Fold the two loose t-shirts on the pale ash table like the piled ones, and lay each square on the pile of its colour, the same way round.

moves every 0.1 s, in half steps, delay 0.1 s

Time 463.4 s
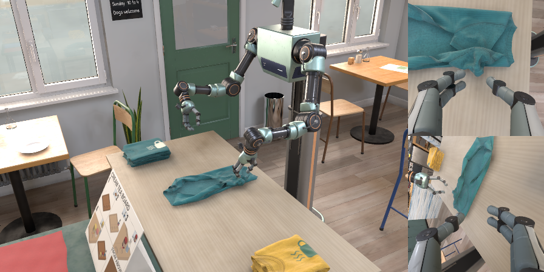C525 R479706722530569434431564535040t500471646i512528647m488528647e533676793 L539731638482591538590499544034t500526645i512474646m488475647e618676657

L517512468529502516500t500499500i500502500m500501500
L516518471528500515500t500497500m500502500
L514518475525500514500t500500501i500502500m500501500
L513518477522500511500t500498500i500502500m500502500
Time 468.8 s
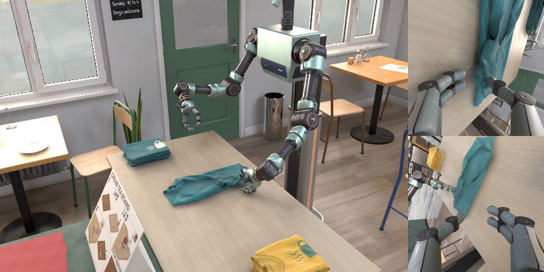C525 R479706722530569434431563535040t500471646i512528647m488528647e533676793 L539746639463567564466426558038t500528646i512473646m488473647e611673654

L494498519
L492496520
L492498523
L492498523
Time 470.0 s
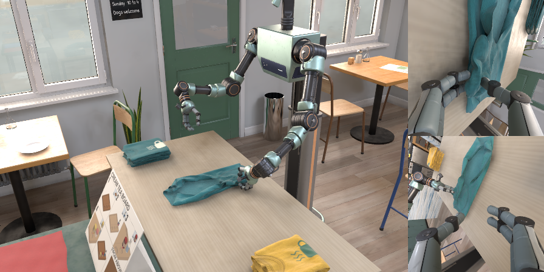C525 R479706722530569434431563535040t500471646i512528647m488528647e533676793 L536747646463567564466426558004t500508639i512487642m488488642e611675658

Lt500495500i500506500m500506500
L504500498t500497501i500504500m500504500
L504500498t500498501i500503500m500504500
L504500498t500497500i500504499
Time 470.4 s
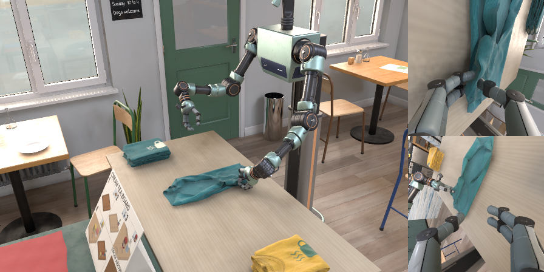C525 R479706722530569434431563535040t500471646i512528647m488528647e533676793 L536747645463567564466426558000t500506640i512490643m488490643e611675657

L504498498
L504498498t500495499i500506499m500506499
L504500498t500493498i500508498m500508498
Lt500490495i500510496m500511496
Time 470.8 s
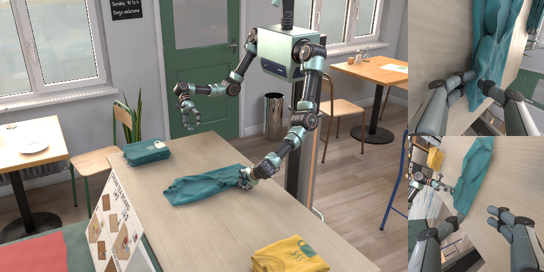C525 R479706722530569434431563535040t500471646i512528647m488528647e533676793 L537748644463567564466426558000t500506641i512491644m488490644e611675657

L504500498t500487494i500513495m500513495
Lt500486493m500514494
L504498498t500485492i500513494m500514494
Li500514494m500515494
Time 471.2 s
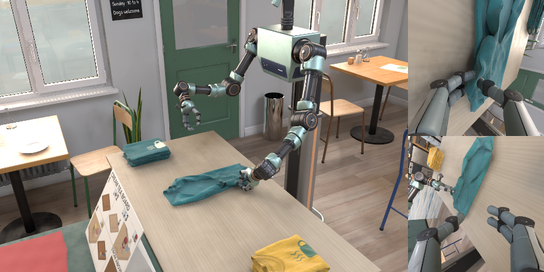C525 R479706722530569434431563535040t500471646i512528647m488528647e533676793 L537748644463567564466426558000t500506642i512492645m488491645e611674657

L503498501t500484492
Lm500515493
Li500514493m500515493
Lt500484491i500515493m500516493
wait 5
L502492499497500499500
L504488498494500497500
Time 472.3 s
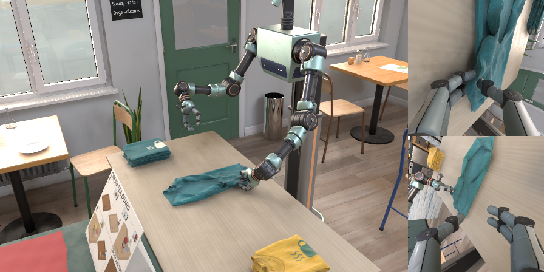C525 R479706722530569434431563535040t500471646i512528647m488528647e533676793 L537748643463567564466426558000t500506642i512492645m488491646e611674657

L505484497491502496500
L505482497491502496500
L504478495490502494500
L505478493487502493500
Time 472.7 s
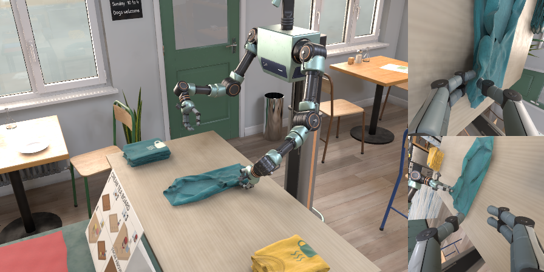C525 R479706722530569434431563535040t500471646i512528647m488528647e533676793 L538745642465572560465431563000t500506642i512492645m488491646e614675657

L507476492487502493500
L506476490487502493500m500516492
L506478490487502493500
L506478490487502493500
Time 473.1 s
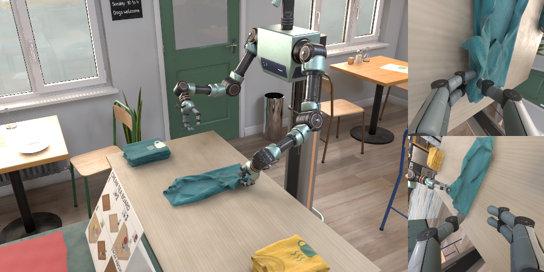C525 R479706722530569434431563535040t500471646i512528647m488528647e533676793 L539741640471580553462440570000t500506642i512492645m488491646e617676657

L508478489484502491500
L508478489481504490500
L509480486479504491500
L509482486479504491500
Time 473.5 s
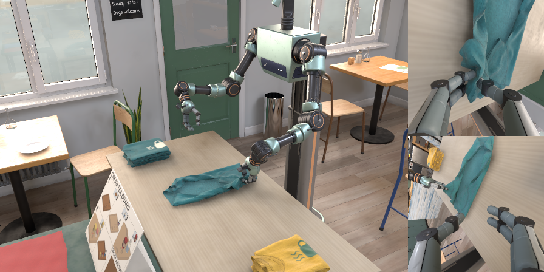C525 R479706722530569434431563535040t500471646i512528647m488528647e533676793 L541737636477588543460452578000t500505642i512492645m488491646e619676657

L509484486481504490500
L508486489483504489500
L505486488484502491500t500484491
L506488490485502492500
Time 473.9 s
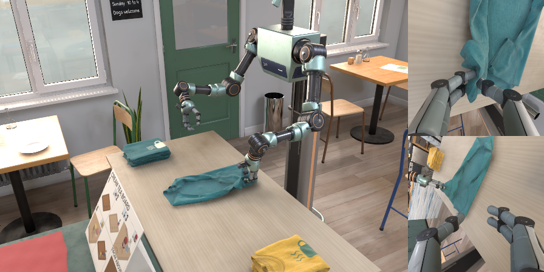C525 R479706722530569434431563535040t500471646i512528647m488528647e533676793 L542734633485594531459465584000t500505642i512492645m488491646e619676658

L506490490486502494500
L507492492488502495500
L504494495
hold
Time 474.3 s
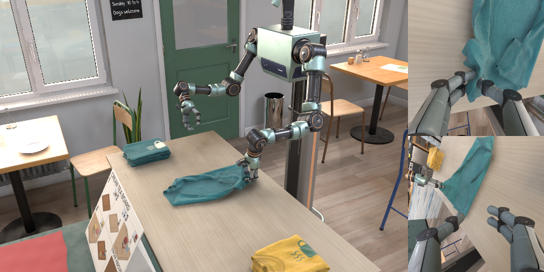C525 R479706722530569434431563535040t500471646i512528647m488528647e533676793 L543733631488596524459474587000t500505642i512492645m488491646e618677659

L501496502499500498500
hold
hold
hold
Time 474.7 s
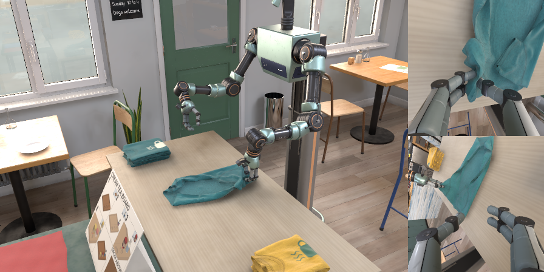C525 R479706722530569434431563535040t500471646i512528647m488528647e533676793 L543733631489597523459474587000t500505642i512492645m488491646e618677659

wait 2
L497500508497500499500
L495500516492500497500
L493500522488500495500
L492500524488500495500
L489498526487500493500
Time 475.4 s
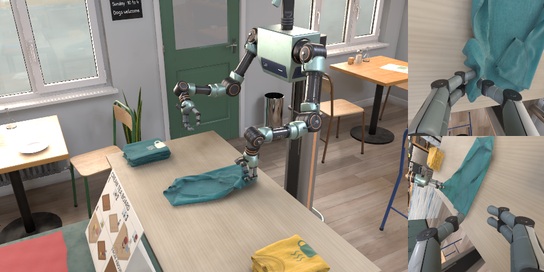C525 R479706722530569434431563535040t500471646i512528647m488528647e533676793 L542733634492598518458480589000t500505642i512492645m488491646e616679664

L487498527487500493500
L485494528486500494500
L486494530486500494500
L487494532485500492500
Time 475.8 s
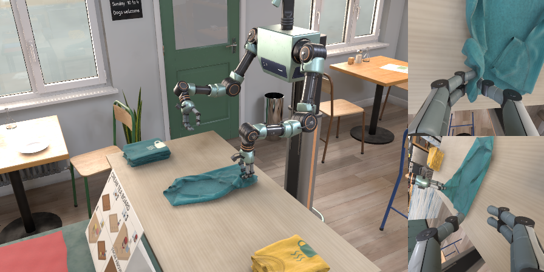C525 R479706722530569434431563535040t500471646i512528647m488528647e533676793 L540733638495599510457489590000t500505642i512492645m488491646e613681670

L486496533485500492500
L484500533488500495500
L484502533492500497500
L486506533495500498500
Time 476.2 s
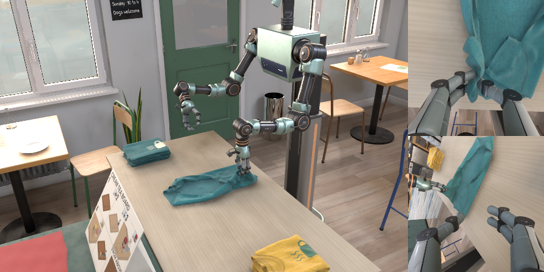C525 R479706722530569434431563535040t500471646i512528647m488528647e533676793 L536733645500600499457501590000t500505642i512492645m488491646e607684682

L486510530496500497500
L487512527496500497500
L488514524495500498500
L492516523
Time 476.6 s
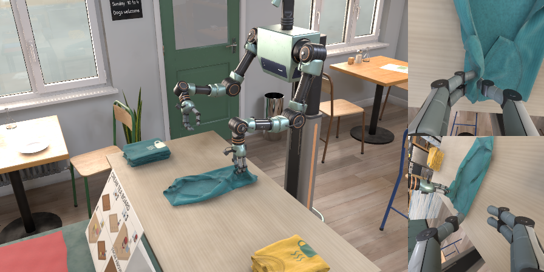C525 R479706722530569434431563535040t500471646i512528647m488528647e533676793 L533735651502600496457504590000t500505642i512492645m488491646e603684689

L492518520
L493518517
L494516514
L495516512
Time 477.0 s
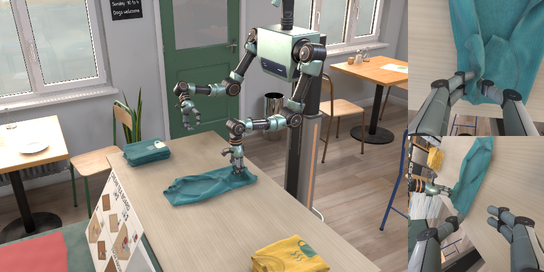C525 R479706722530569434431563535040t500471646i512528647m488528647e533676793 L531739655502600495457505590000t500505642i512492645m488491646e602684692

L497512508
L498506505
hold
hold
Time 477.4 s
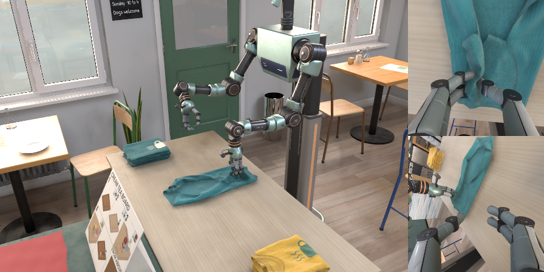C525 R479706722530569434431564535040t500471646i512528647m488528647e533676793 L530742656502600495457505590000t500505642i512492645m488491646e601684693

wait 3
L500502504
L497506508
L497508511503500501500
L494508510
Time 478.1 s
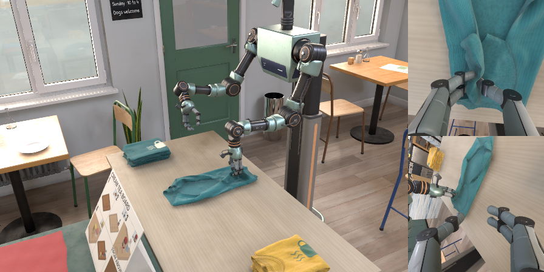C525 R479706722530569434431563535040t500471646i512528647m488528647e533676793 L530743658502600495457505590000t500505642i512492645m488491646e601684694

L495510512
L495512512
L497510511
L496506509501500502500
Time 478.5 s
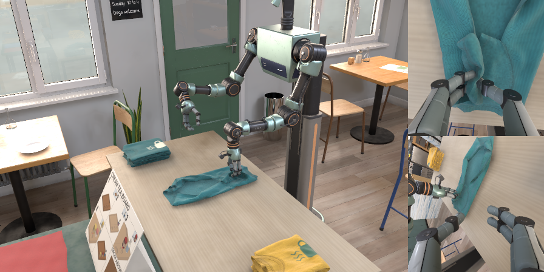C525 R479706722530569434431563535040t500471646i512528647m488528647e533676793 L528745660502600496457504590000t500505642i512492645m488491646e600684695

L497502508505500502500t500490495i500510495m500511495
L499500507508500503500t500502501i500501499m500501499
L499498507510500506500t500514503i500490501m500491501
L499496507513500507500t500512503i500493501m500493501
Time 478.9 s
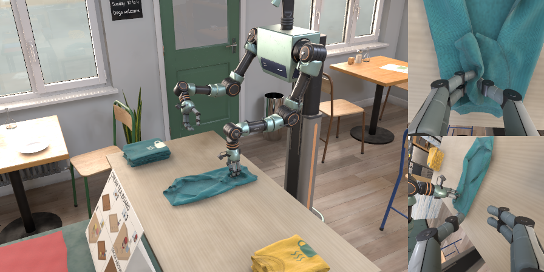C525 R479706722530569434431564535040t500471646i512528647m488528647e533676793 L527746661500600500457500590000t500506643i512491645m488490646e600684694

L499494507513500507500t500519503i500484502m500485501
L498494505513500507500t500506501i500495501m500495500
L499496507513500507500t500510500i500489500m500490500
L497494508513500507500t500503500i500497500m500496500
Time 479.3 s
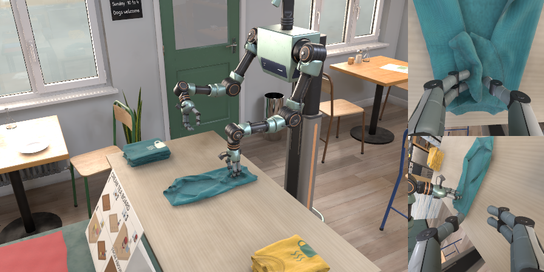C525 R479706722530569434431564535040t500471646i512528647m488528647e533676793 L527746663495599509457490590026t500523646i512479647m488480647e602684691

L495496512512500505500t500506500i500493500m500493500
L493496517512500505500
L492496520512500505500
L494496519510500506500
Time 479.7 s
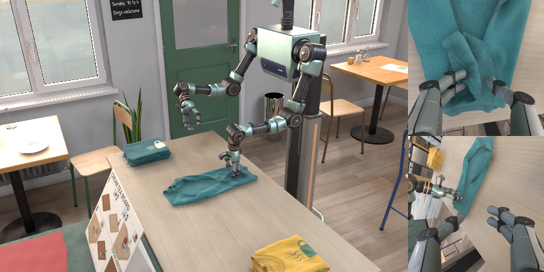C525 R479706722530569434431564535040t500471646i512528647m488528647e533676793 L525745666492598518458480589038t500528646i512473647m488473647e602684690

L493496517509500504500
L493496517509500504500
L491494516510500506500
L491496518510500506500
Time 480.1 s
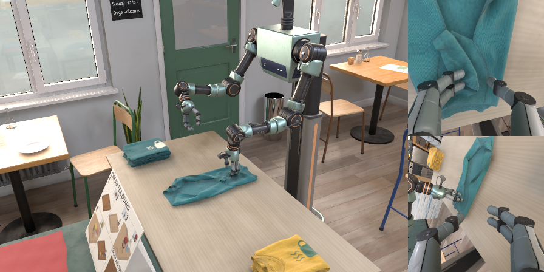C525 R479706722530569434431563535040t500471646i512528647m488528647e533676793 L523744670489596524459473587040t500529646i512472647m488472647e602684689

L493496517512500505500
L493494517512500505500
L492494515509500504500
L493496517509500504500
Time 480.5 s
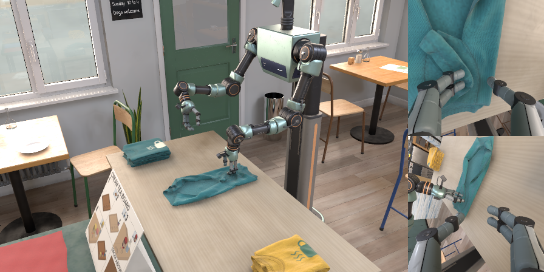C525 R479706722530569434431564535040t500471646i512528647m488528647e533676793 L521744673485594532460465584040t500529646i512472647m488472647e602684689

L491496518510500506500
L493494517510500506500t500501500i500499500m500499500
L496480514
L498464510t500503500i500498500m500498500
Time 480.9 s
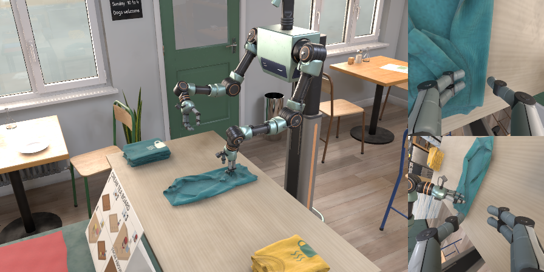C525 R479706722530569434431564535040t500471646i512528647m488528647e533676793 L519743677482591538461458582040t500529646i512472647m488472647e602684689

L497450508m500498500
L497444504t500503500i500497500m500497500
L495438491i500498500
L494436480t500502500i500498500m500498500
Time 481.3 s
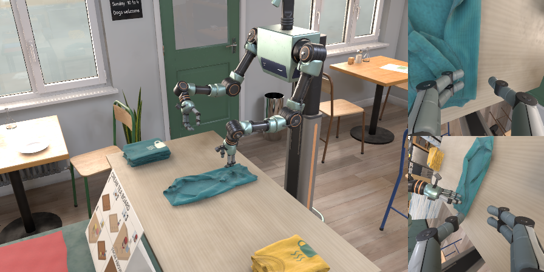C525 R479706722530569434431564535040t500471646i512528647m488528647e533676793 L518733678482591538461458582045t500532646i512469647m488469647e601683689

L493438470
L495442464i500498500m500498500
L496452466t500501500
L497462472
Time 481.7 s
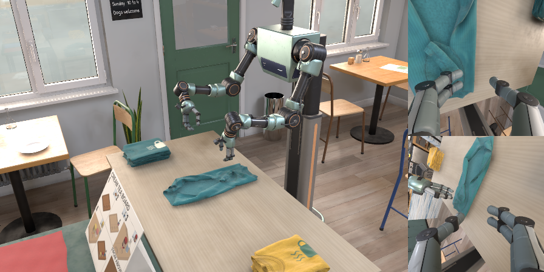C525 R479706722530569434431564535040t500471646i512528647m488528647e533676793 L517721671482591538461458582048t500533646i512468647m488468647e598681683

L499476485
L502490495
hold
hold
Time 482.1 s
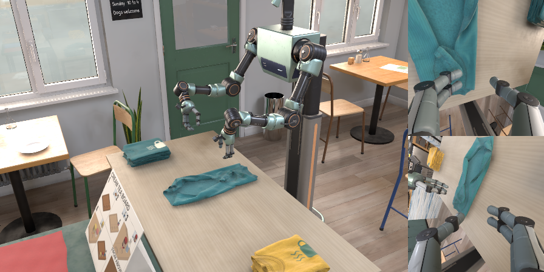C525 R479706722530569434431563535040t500471646i512528647m488528647e533676793 L516717668482591538461458582050t500534646i512467647m488467647e597680680

L508508494500496500500
L516518487501490502500
L524528481503484501500
L525532478503480501500
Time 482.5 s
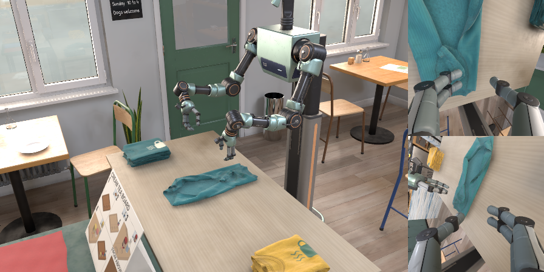C525 R479706722530569434431564535040t500471646i512528647m488528647e533676793 L519720666479590538456457579050t500534646i512467647m488467647e601682679

L526534477501478502500
L527540479501478502500
L525542482501476502500
L522544486501476502500
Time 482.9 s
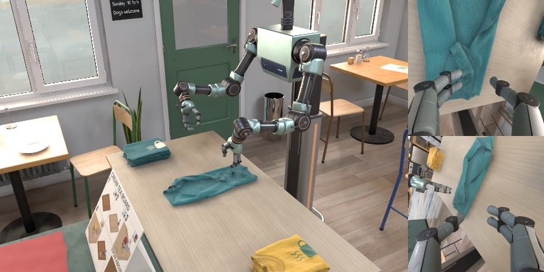C525 R479706722530569434431564535040t500471646i512528647m488528647e533676793 L523729661473590535445456571050t500534646i512467647m488467647e610683677

L519544492501476502500
L515542499501478502500
L510540506501486502500
L506538511500492500500
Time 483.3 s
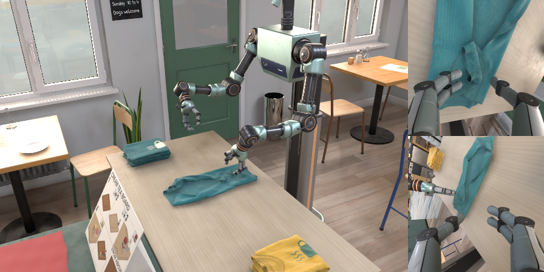C525 R479706722530569434431563535040t500471646i512528647m488528647e533676793 L526738660467589531435455561050t500534646i512467647m488467647e616685678

L502532512
L500526513
L493514517
L487504518
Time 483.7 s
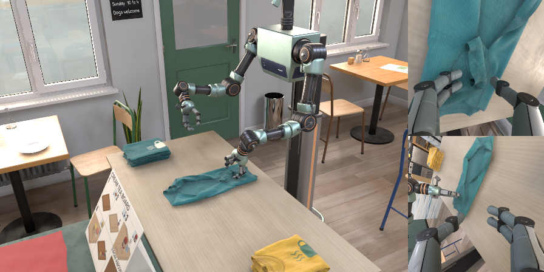C525 R479706722530569434431563535040t500471646i512528647m488528647e533676793 L526744663467589531434455560050t500534646i512467647m488467647e616685681

L483498518
L483498520
L483498520
L485498519
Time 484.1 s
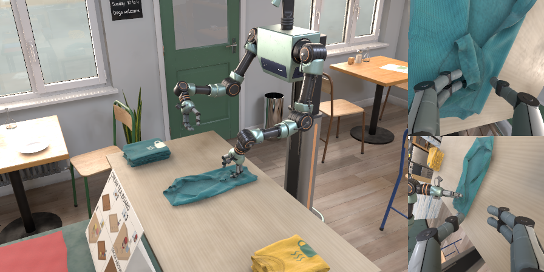C525 R479706722530569434431563535040t500471646i512528647m488528647e533676793 L522744666467589531434455560050t500534646i512467647m488467647e613686684

L483498520
L483498518
L483498518
L484498517
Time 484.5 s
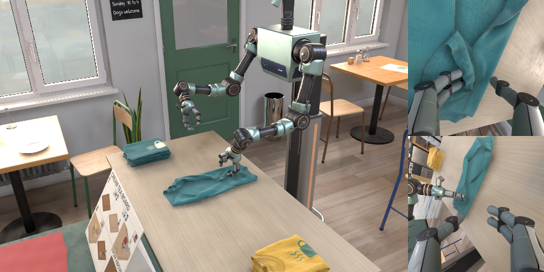C525 R479706722530569434431563535040t500471646i512528647m488528647e533676793 L518744671467589531434455560050t500534646i512467647m488467647e609685688

L483498520
L483498520
L483498520
L485498519
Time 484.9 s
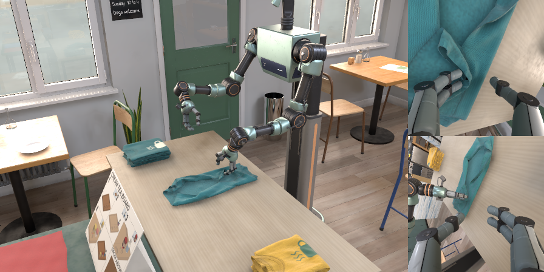C525 R479706722530569434431563535040t500471646i512528647m488528647e533676793 L515744674467589531434455560050t500534646i512467647m488467647e606685690

L485498519
L483498520
L484496517
L485496519
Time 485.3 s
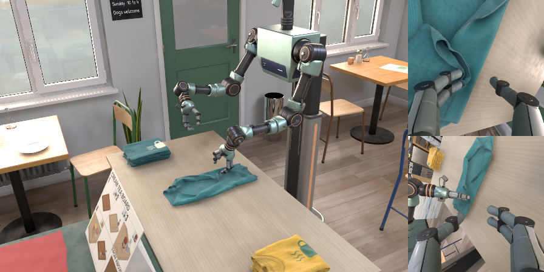C525 R479706722530569434431564535040t500471646i512528647m488528647e533676793 L511744678467589531434455560050t500534646i512467647m488467647e602684694

L486496521
L485498519
L485496519
L485492519
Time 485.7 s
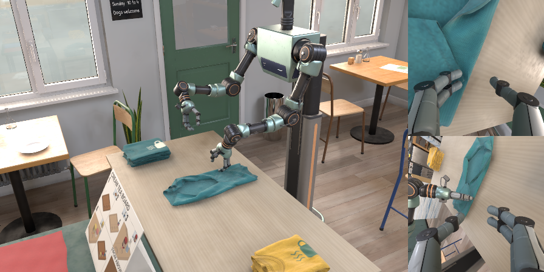C525 R479706722530569434431564535040t500471646i512528647m488528647e533676793 L507743683467589531434455560050t500534646i512467647m488467647e599684696

L488478515
L492462511
L496444505501508502500
L498434501503516501500
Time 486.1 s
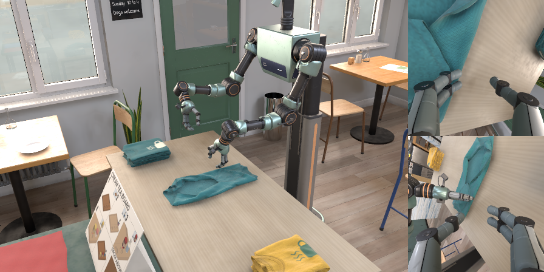C525 R479706722530569434431564535040t500471646i512528647m488528647e533676793 L505737685467589531436455562050t500534646i512467647m488467647e597683698

L499428494504526503500
L504428486504532503500
L508428480504532503500
L508430477504532503500
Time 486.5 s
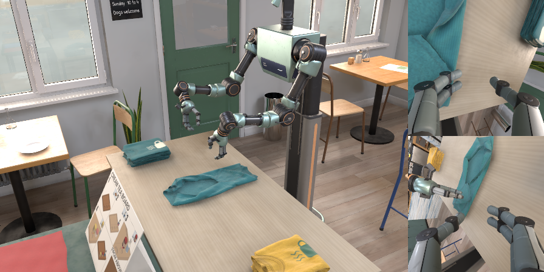C525 R479706722530569434431564535040t500471646i512528647m488528647e533676793 L505722683473588539450452572050t500534646i512467647m488467647e593681693

L510440477504528503500
L510452481504522503500
L508472489503514501500
L503488496
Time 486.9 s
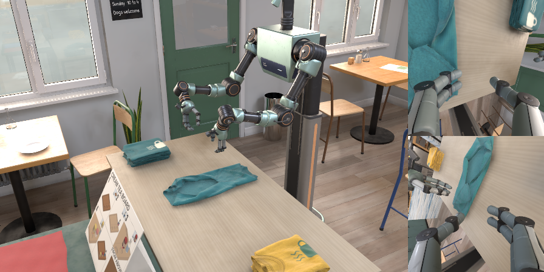C525 R479706722530569434431563535040t500471646i512528647m488528647e533676793 L507712679478587545463450578050t500534646i512467647m488467647e590679686

hold
hold
B502500500
B509501500
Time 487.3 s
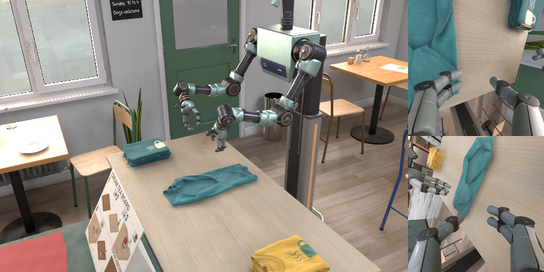C525 R479706722530569434431563535040t500471646i512528647m488528647e533676793 L507712679479586546463450578050t500534646i512467647m488467647e590678685

B520502500
B532504499
B541505499
B549506499
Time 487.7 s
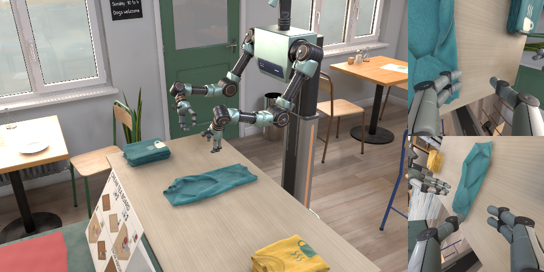C525 R469706716530569434431563535040t500471646i512528647m488528647e523676787 L497712673479586545463450578050t500534646i512467647m488467647e580678679

B556506499
B558506499
B561507499
B560507498
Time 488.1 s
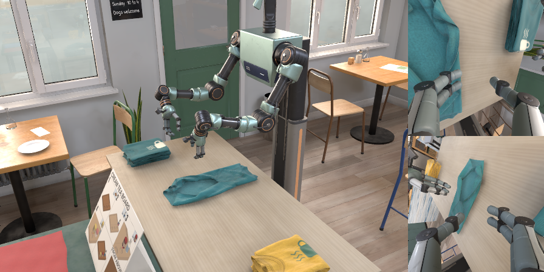C525 R451706705530569434431564535040t500471646i512528647m488528647e508676778 L479712662479586546464450578050t500534646i512467647m488467647e564678670

B558507498
B554506499
B549506499
B540504499
